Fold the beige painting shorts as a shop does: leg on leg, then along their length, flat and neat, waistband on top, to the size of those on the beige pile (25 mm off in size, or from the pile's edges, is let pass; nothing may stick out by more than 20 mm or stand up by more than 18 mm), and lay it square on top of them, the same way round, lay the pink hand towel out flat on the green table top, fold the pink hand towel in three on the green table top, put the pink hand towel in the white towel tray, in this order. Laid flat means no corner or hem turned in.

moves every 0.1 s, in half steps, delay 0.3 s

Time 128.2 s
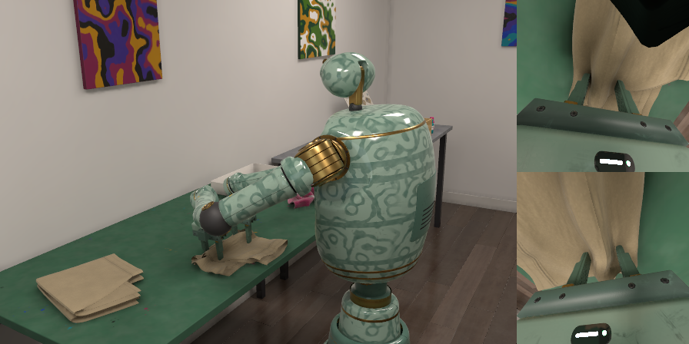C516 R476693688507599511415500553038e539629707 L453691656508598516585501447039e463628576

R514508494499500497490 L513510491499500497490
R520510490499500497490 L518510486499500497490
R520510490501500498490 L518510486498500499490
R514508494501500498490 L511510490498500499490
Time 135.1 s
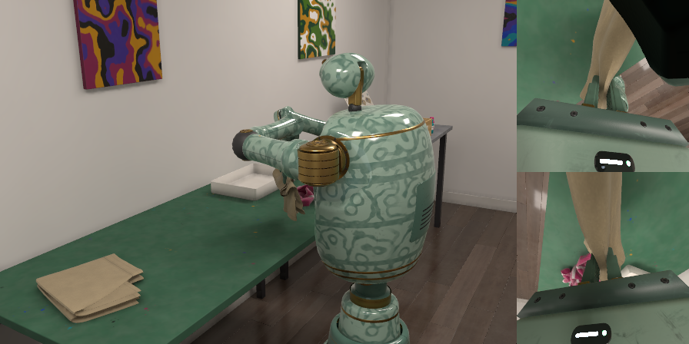C516 R517644744498599514401500487013e586611744 L520642703497598517599500514014e484590631

B508507512
B511510516
B513512519
B515514522
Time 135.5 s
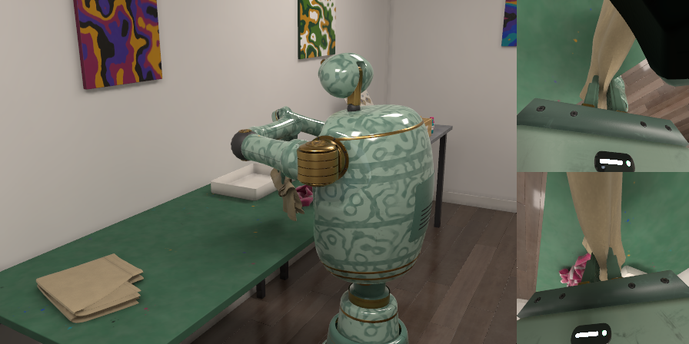C516 R514644743498599514401500485013e583611744 L517642702497598517599500516014e482590630

B517516525
B519517527
B520519530
B522521532
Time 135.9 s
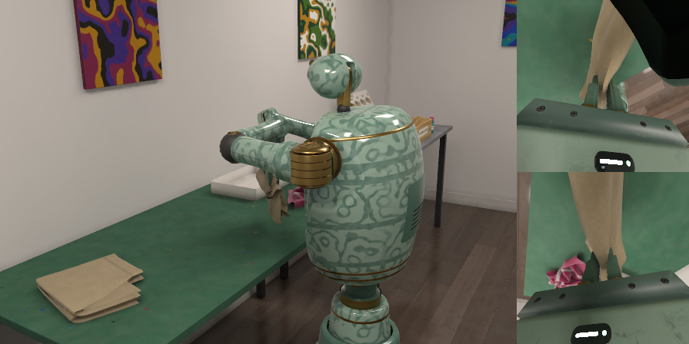C516 R499644738497599514402500480013e568611743 L504642697496598517598500521014e473590623

B523522534
B524522536
B525523537
R501498498500498500500 B525524537
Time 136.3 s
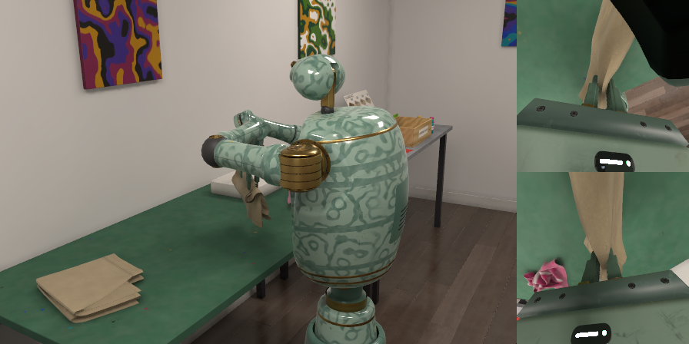C516 R475644728496599513404500471013e543611739 L484642688495598516595500530014e461590611

B525525537
R501496498 B526525538
B526524538
B525523537
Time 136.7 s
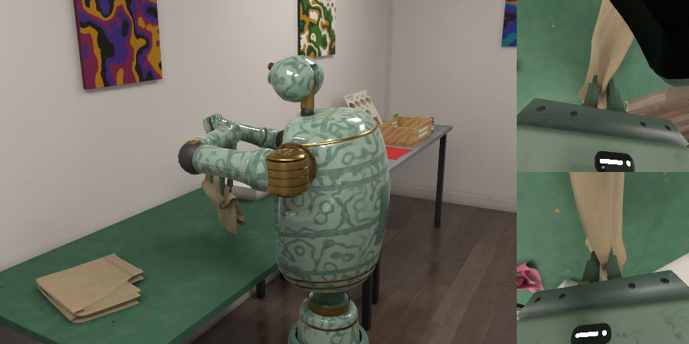C516 R447644712495599513408500460013e514611732 L461642674493599516591500541014e447590595

B524523536
B523522534
B522521533
B521520531
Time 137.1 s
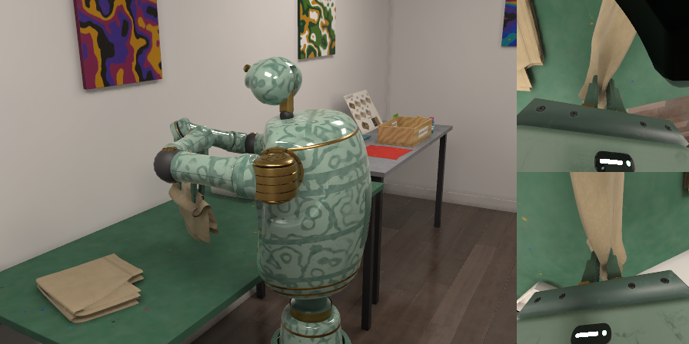C516 R421644693493599512414500449013e485611720 L439642657491598515586500551014e434590576

B520518528
B518516526
B516514523
B513513520
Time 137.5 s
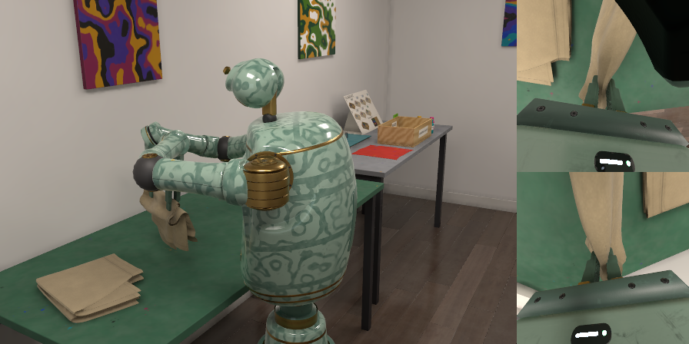C516 R400644674492599511420500440013e461611707 L422642639490598514580500560014e425590559

B511511516
B509508513
B507506510
B504504506
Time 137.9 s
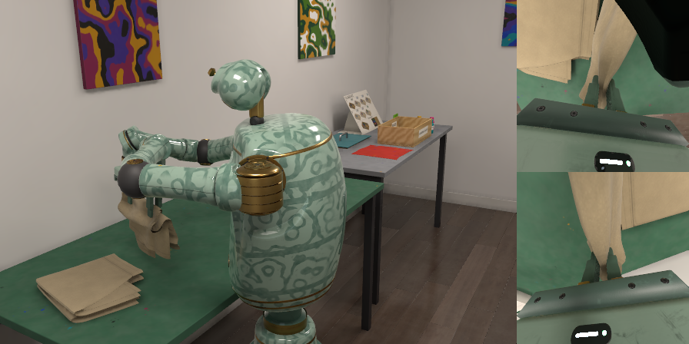C516 R386644659491599511424500435013e444611697 L410642626489598513576500566014e419590546

hold
hold
hold
hold
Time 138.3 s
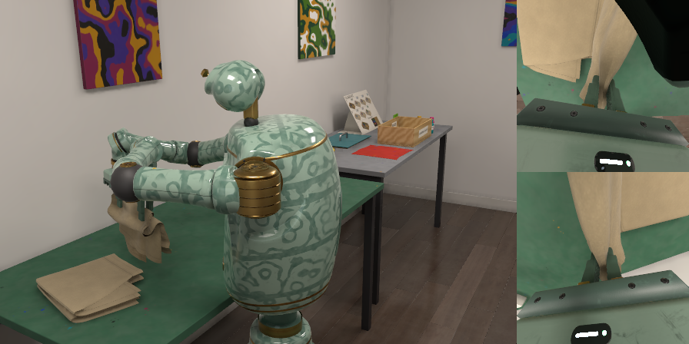C516 R380644652491599510426500432013e437611692 L406642620488598513573500568014e417590540

hold
hold
hold
hold
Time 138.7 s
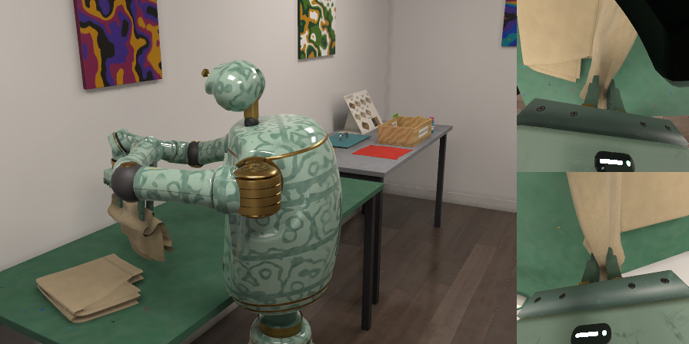C516 R381644652491599510426500432013e438611692 L406642620488598513573500568014e417590541

hold
hold
hold
hold
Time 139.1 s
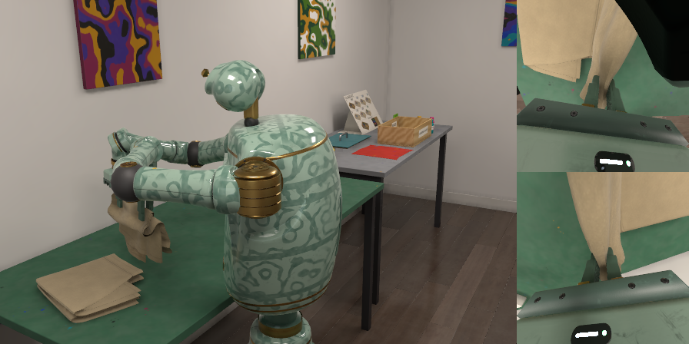C516 R381644652491599510426500432013e438611692 L406642620488598513573500568014e417590541

hold
hold
hold
hold
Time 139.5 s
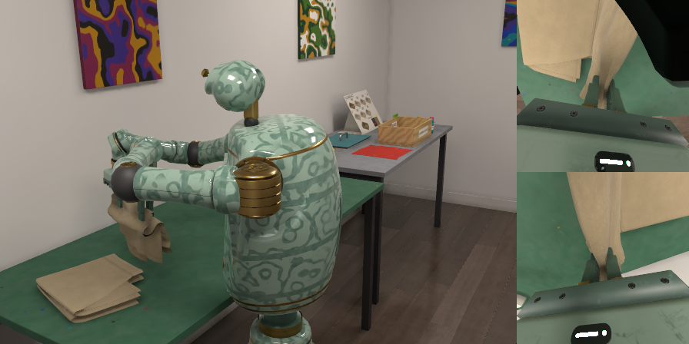C516 R381644652491599510426500432013e438611692 L406642620488598513573500568014e417590541

hold
hold
hold
hold
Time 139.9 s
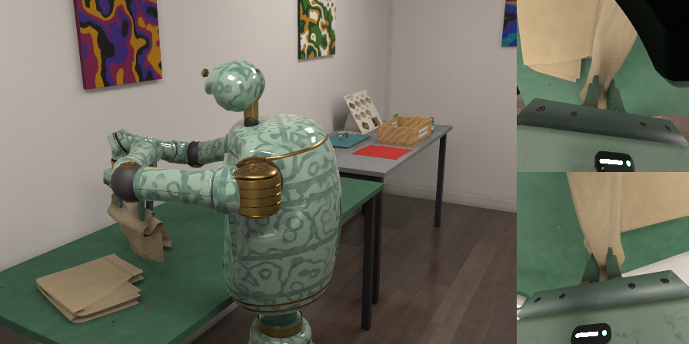C516 R381644652491599510426500432013e438611692 L406642620488598513573500568014e417590541

hold
hold
hold
hold
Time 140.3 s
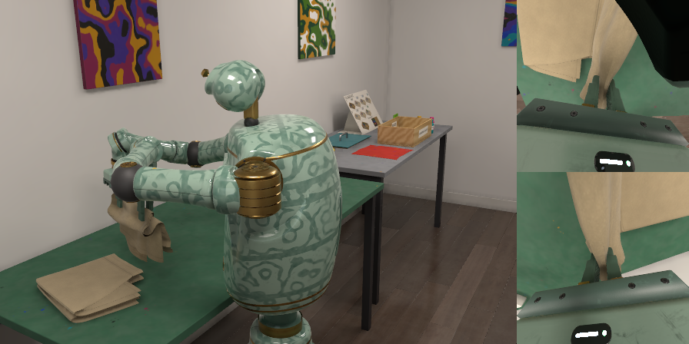C516 R381644652491599510426500432013e438611692 L406642620488598513573500568014e417590541

hold
hold
hold
hold
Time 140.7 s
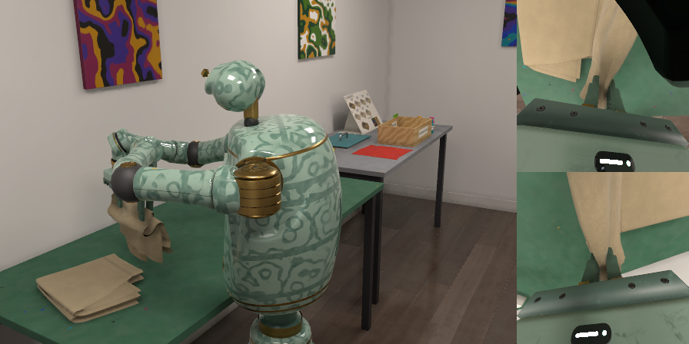C516 R381644652491599510426500432013e438611692 L406642620488598513573500568014e417590541

hold
hold
hold
hold
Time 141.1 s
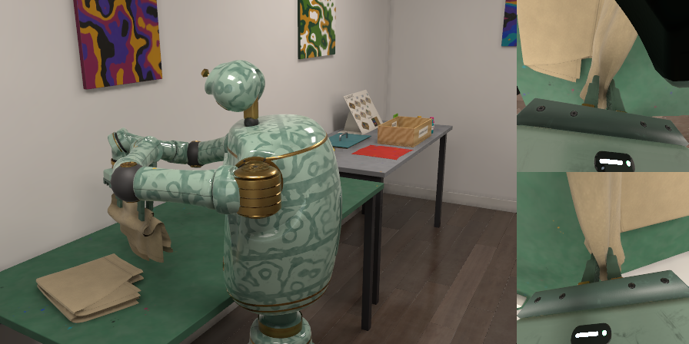C516 R381644652491599510426500432013e438611692 L406642620488598513573500568014e417590541

hold
hold
hold
hold
